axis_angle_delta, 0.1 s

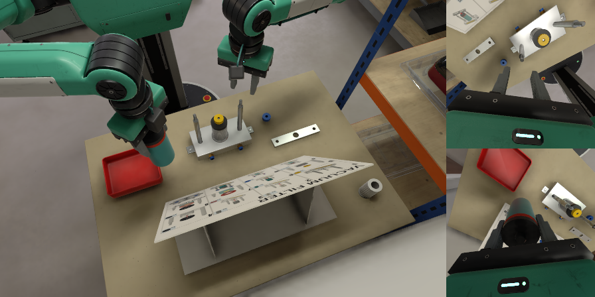R 567 -60 241, 0 0 -100, -69 72 0, 57. L 481 180 210, 0 0 -100, -68 -74 0, 40. Base. Camera 888 -3 745, -44 13 -89, 34 94 -3

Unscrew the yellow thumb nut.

right position: 1.9 -4.5 -2.5; rotation: -0.02 -0.03 -1.00 12.0; gripper: 4.8
left position: 0.7 -4.6 -0.4; rotation: 0.01 -0.03 -1.00 5.7
base: 0.0 0.0 0.0
